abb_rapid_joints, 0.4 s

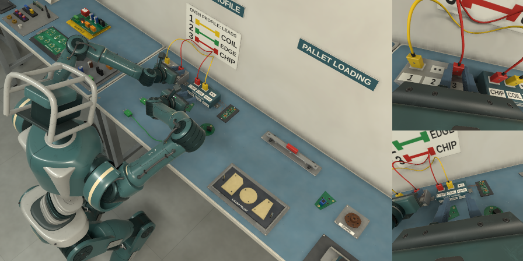R joints 131 24 -127 120 -136 66 114, 545 -93 978, 90 -1 -44, -1 -100 0, 37. L joints 108 21 -121 90 -146 54 101, 676 90 914, 91 -1 -42, -1 -100 0, 23. Torso joints 257. Base. Camera -236 -825 2168, 45 40 -80, 68 -73 2
T_ROB_R: MoveAbsJ [130.9,24.5,-127.0,120.2,-135.7,66.1,113.5], vmax, fine, tool0;
T_ROB_R: g_MoveTo 36.7;
T_ROB_L: MoveAbsJ [108.1,21.0,-120.9,90.0,-146.3,54.5,101.4], vmax, fine, tool0;
T_ROB_L: g_MoveTo 22.7;
Set_torso [256.9];
Set_base [0.0,0.0,0.0];

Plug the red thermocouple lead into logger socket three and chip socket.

T_ROB_L: MoveAbsJ [107.9,21.0,-121.0,89.9,-146.3,54.5,101.4], vmax, fine, tool0;
T_ROB_L: g_MoveTo 36.7;
Set_base [0.0,-0.1,0.0];
